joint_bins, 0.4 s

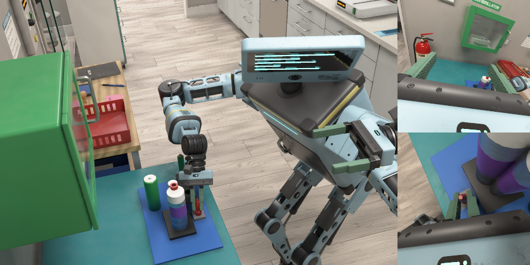R joints 117 35 -94 115 -113 53 28, 505 -17 53, 29 49 -82, 85 -52 -1, 14. L joints 64 69 42 129 -85 78 21, 384 386 483, 90 -42 -7, -42 -91 4, 110. Torso joints 331. Base. Camera 961 872 1039, -39 -72 -57, -85 52 -7

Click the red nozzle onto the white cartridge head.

139 129 129 130 139 130 128 20 128 128 128 128 128 128 128 255 128 128 128 128
